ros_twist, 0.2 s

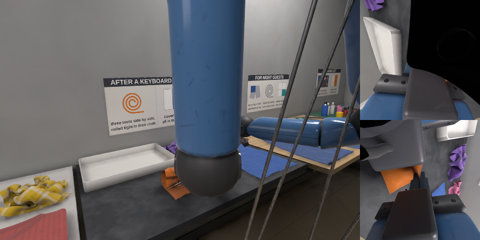R 455 -106 58, 63 13 -76, 77 2 64, 6. L 464 0 45, 64 0 -77, -77 0 -64, 22. Base. Camera -127 381 388, 84 -50 -20, -51 -86 -4

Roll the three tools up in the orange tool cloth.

right_twist: {linear: {x: 0.000, y: 0.001, z: -0.005}, angular: {x: 0.00, y: -0.53, z: 0.00}}
right_gripper: {position: 0.007}
left_twist: {linear: {x: 0.005, y: -0.001, z: 0.000}, angular: {x: 0.00, y: -0.53, z: 0.00}}
left_gripper: {position: 0.020}
cmd_vel: {linear: {x: 0.000, y: 0.000}, angular: {z: 0.00}}
